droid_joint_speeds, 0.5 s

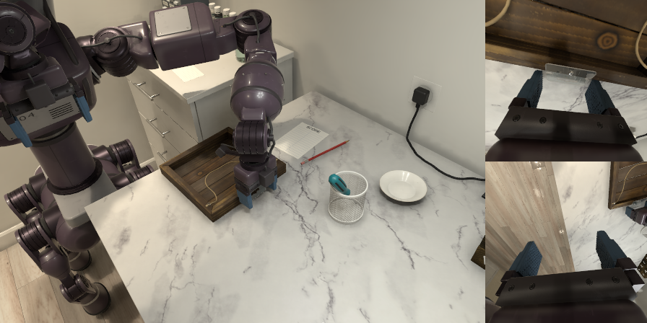R joints 130 43 -49 108 -73 115 -80, 582 14 360, 0 0 -100, 0 100 0, 94. L joints 92 88 -68 108 86 -74 51, 685 352 33, 0 0 -100, -12 99 0, 74. Torso joints 76. Camera 1215 3 694, -65 39 -66, 58 81 -10

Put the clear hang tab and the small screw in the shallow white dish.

[0.00, 0.00, 0.00, 0.00, 0.00, 0.00, 0.00, 0.00, 0.00, 0.00, 0.00, 0.00, 0.00, 0.00, 0.00, 0.24, 0.000]
